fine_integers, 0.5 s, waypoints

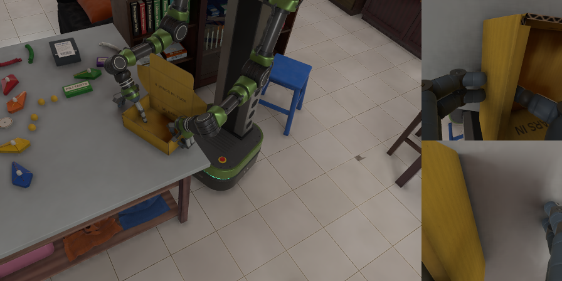R 545 -154 764, 0 0 -100, 1 -100 0, 126, tips 0 -78 144, 12 75 147, -12 75 146. L 541 115 780, 1 -29 -96, 5 -95 29, 17, tips 0 21 129, 12 -14 128, -12 -14 128. Base. Camera 1216 701 1886, -54 -34 -77, -62 78 9
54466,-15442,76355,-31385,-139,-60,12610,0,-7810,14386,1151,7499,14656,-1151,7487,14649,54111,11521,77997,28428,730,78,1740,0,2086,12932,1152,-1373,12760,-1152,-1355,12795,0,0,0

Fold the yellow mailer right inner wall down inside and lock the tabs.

54182,-15621,75241,-31572,-115,68,12038,0,-6382,15012,1151,7185,14807,-1152,7086,14735,54158,11614,77976,26554,676,100,191,0,301,11748,1151,-825,12656,-1151,-813,12593,-12,-10,0
